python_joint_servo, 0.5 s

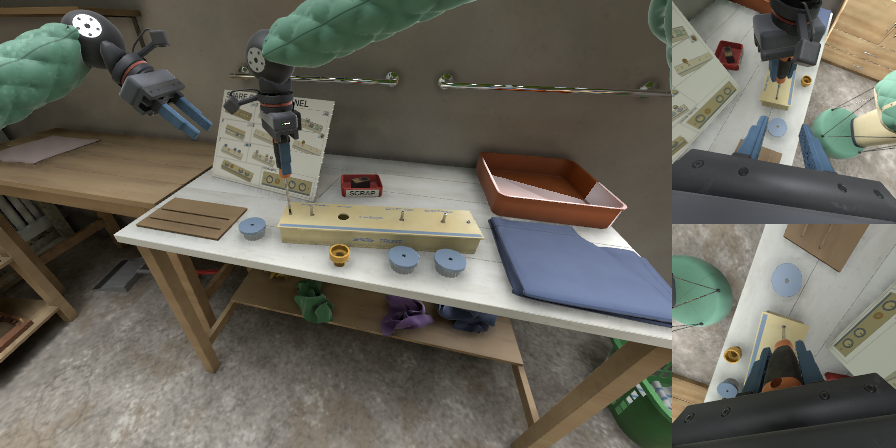R joints 130 5 -120 92 132 -70 127, 713 174 186, -1 0 -100, 86 51 -1, 33. L joints 93 69 -69 105 131 -82 -49, 695 337 272, 0 -71 -71, -100 1 0, 44. Torso joints 444. Base. Camera 148 12 440, 81 6 -59, 8 -100 0
right.servo_j([2.270, 0.096, -2.088, 1.599, 2.306, -1.217, 2.214])
right.gripper.move(0.033)
left.servo_j([1.615, 1.197, -1.212, 1.832, 2.291, -1.432, -0.847])
left.gripper.move(0.044)
torso.move(0.444)
base.move(0.000, 0.000, 0.000)

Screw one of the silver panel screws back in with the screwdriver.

right.servo_j([2.217, 0.132, -2.002, 1.604, 2.220, -1.279, 1.811])
right.gripper.move(0.000)
left.servo_j([1.617, 1.197, -1.211, 1.832, 2.291, -1.433, -0.845])
torso.move(0.443)
